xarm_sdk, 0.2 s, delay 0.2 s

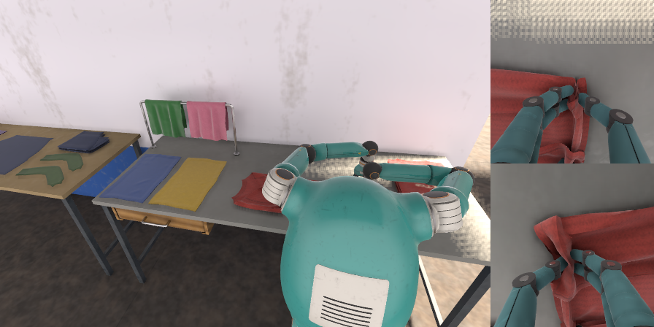R 336 -91 822, 0 0 -100, -1 100 0, 3, tips 0 -14 145, 12 5 147, -12 6 146. L 509 -93 824, -1 0 -100, 2 -100 0, 6, tips 0 16 146, 12 -6 147, -12 -9 147. Base. Camera -616 107 1683, 78 28 -55, 30 -95 -6
right.set_servo_cartesian([335.7, -90.9, 821.6, 179.8, 0.2, -179.7])
right.set_gripper_position(17)
right.move_thumb(0.0, -14.1, 145.3)
right.move_index(11.5, 4.7, 146.5)
right.move_middle(-11.5, 6.3, 145.7)
left.set_servo_cartesian([509.0, -92.7, 824.1, -180.0, 0.4, 1.1])
left.set_gripper_position(40)
left.move_thumb(0.0, 15.7, 145.8)
left.move_index(11.5, -6.2, 147.5)
left.move_middle(-11.5, -8.6, 146.7)
base.move(0.0, 0.0, 0.0)

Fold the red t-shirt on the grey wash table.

right.set_servo_cartesian([334.9, -71.5, 852.9, 179.8, 0.2, -179.7])
right.set_gripper_position(0)
right.move_thumb(0.0, -1.0, 139.9)
right.move_index(11.5, -4.8, 141.5)
right.move_middle(-11.5, -2.2, 142.0)
left.set_servo_cartesian([509.3, -73.3, 855.1, -179.9, 0.5, 1.2])
left.set_gripper_position(0)
left.move_thumb(0.0, 1.7, 140.1)
left.move_index(11.5, 6.7, 141.8)
left.move_middle(-11.5, 1.5, 142.5)
base.move(0.2, 0.1, 0.0)
